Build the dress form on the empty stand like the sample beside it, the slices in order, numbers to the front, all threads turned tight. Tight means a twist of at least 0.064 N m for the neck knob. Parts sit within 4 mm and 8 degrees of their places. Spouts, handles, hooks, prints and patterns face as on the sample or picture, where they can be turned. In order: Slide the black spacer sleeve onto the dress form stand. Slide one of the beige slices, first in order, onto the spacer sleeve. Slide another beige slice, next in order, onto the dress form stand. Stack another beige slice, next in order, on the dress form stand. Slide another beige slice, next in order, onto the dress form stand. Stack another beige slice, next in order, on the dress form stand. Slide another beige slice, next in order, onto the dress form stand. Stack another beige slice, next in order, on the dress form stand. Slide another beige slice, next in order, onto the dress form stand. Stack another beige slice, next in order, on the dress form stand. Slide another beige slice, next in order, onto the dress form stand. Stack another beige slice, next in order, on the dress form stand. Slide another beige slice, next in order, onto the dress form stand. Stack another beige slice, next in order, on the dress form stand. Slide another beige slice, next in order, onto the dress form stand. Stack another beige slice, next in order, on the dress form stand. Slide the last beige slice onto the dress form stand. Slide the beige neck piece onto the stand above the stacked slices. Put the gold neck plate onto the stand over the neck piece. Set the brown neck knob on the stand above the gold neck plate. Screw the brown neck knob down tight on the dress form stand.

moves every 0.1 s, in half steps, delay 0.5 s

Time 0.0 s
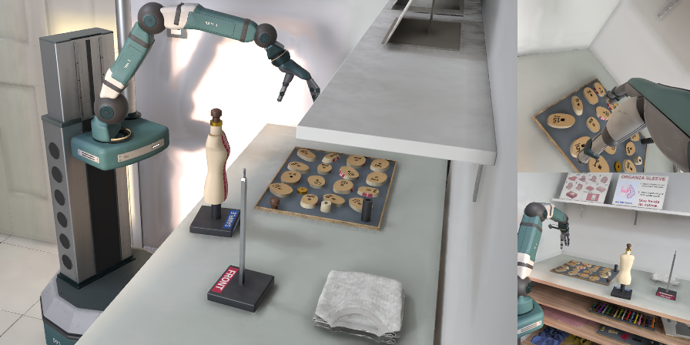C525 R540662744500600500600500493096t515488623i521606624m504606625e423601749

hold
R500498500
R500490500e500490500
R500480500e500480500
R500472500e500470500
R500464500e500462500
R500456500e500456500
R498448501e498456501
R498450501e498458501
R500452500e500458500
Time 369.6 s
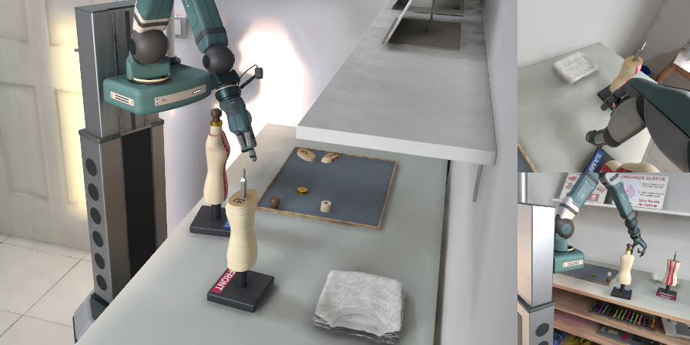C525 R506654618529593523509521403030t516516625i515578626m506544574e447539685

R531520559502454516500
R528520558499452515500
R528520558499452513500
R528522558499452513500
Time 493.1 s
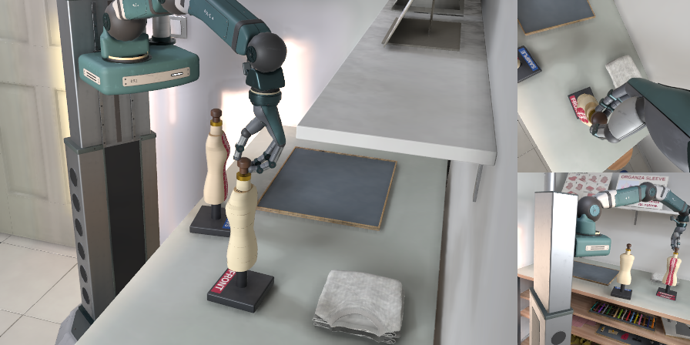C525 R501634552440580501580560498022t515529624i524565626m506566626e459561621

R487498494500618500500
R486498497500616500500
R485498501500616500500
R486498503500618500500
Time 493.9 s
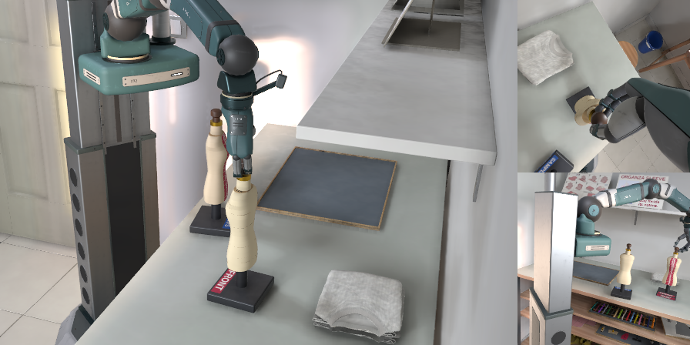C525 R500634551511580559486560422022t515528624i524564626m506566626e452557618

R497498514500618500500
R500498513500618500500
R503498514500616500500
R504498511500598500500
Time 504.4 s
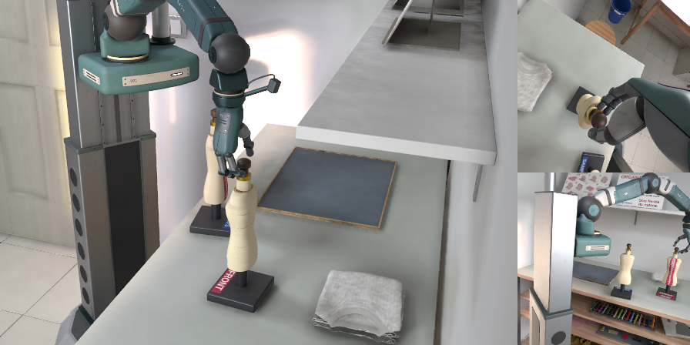C525 R500634551528580554463560429036t515522625i524573626m506572626e450551620

R508500510500382500500
R504500511500384500500
R502500512500384500500
R500500513500384500500
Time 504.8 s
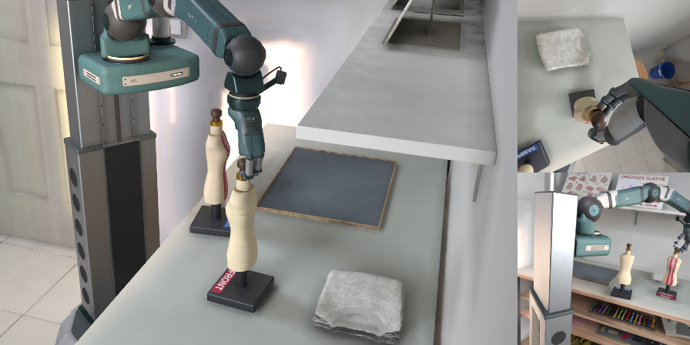C525 R500634551477580556531560426035t515522625i524573626m506572626e454562618

R499500513500382500500
R494498513500382500500
R492498512500384500500
R490500508500384500500
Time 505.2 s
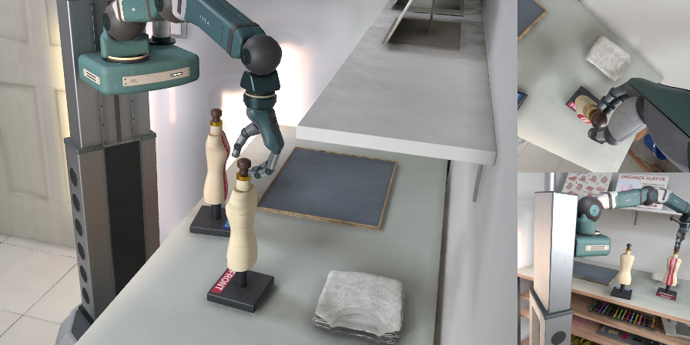C525 R501634552443580519576560475035t515522625i524573626m506572626e458565619

R489500506500382500500
R487500505500382500500
R485498501501384502500
R487498499501390502500t500506500i500494500m500494500
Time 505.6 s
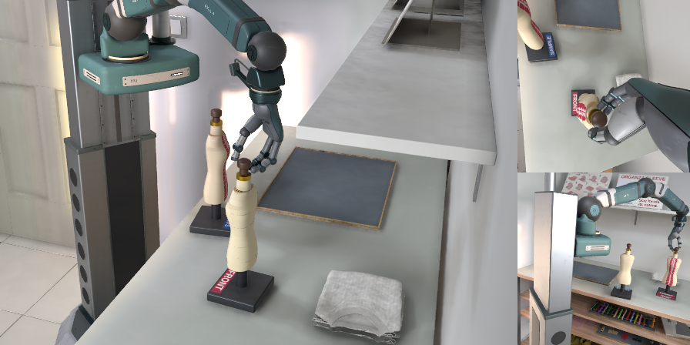C525 R500634553449580468568560542035t515522625i524573626m506572626e459556623

R490500497500416500500
R495500498500450500500t500506500i500494500m500494500
R499500498500476500500t500505500i500494500m500500499
Rt500505500i500496500
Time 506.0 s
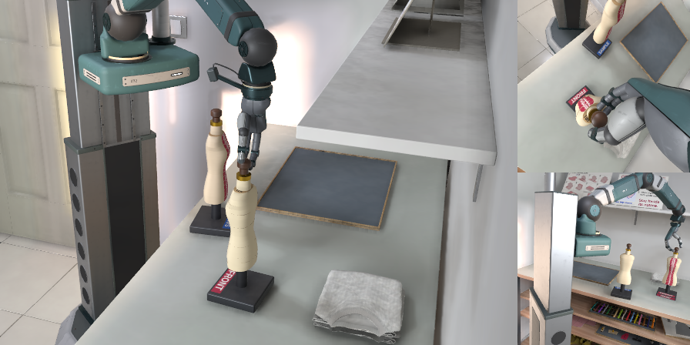C525 R499634553498580440504560580035t515522625i524573626m506572626e455544629

Rt500502499i499497499m500497499
R500500500t501505498i499496498m500494499
R500500500500504500500t501504498
R503498501500516500500t501504499i499497499m500496499
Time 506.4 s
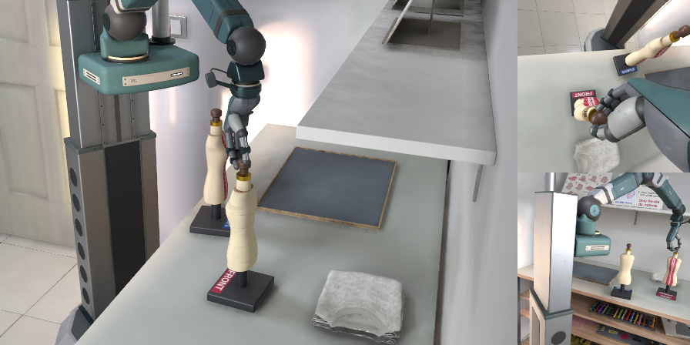C525 R499634553523580444470560574024t515528625i524567626m506568626e453541629

R504498500500532500500
R507498502500566500500
R511498500500598500500
R513500500500612500500t500505499i500496499
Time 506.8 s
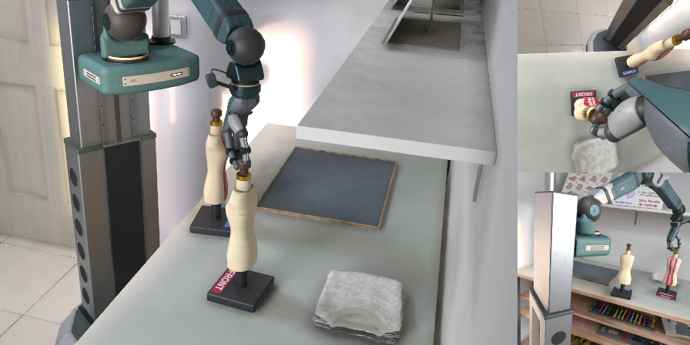C525 R499634553523580444470560574023t515529624i524566625m506567625e453541629

R514500497500616500500m500495499
R512500493500616500500t500506499i499495499
R510500492500616500500
R508500488500616500500
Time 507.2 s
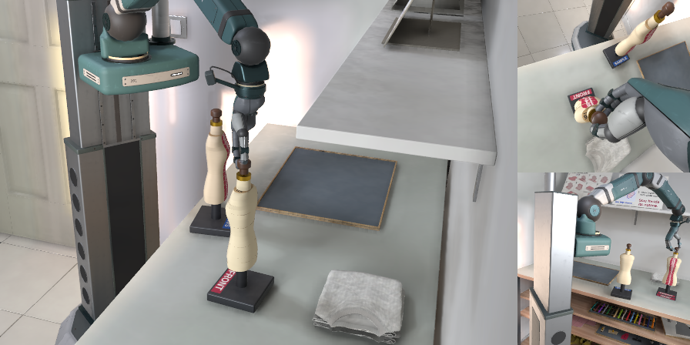C525 R499634553502580440497560580023t515529624i524566626m507567626e454542629

R506500487500616500500
R501500487499616498500
R499500485497616499500
R497500486500616500500
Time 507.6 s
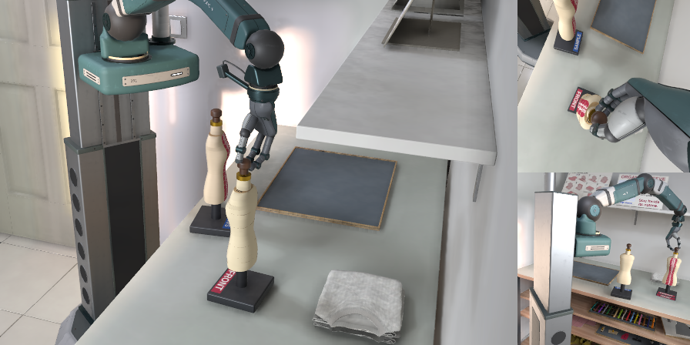C525 R500634553452580464564560548022t515529624i524566626m507567626e459554624

R493500486500616500500
R491500486500616500500t504506499m499495498
R490498491500616500500
R489498493498616501500
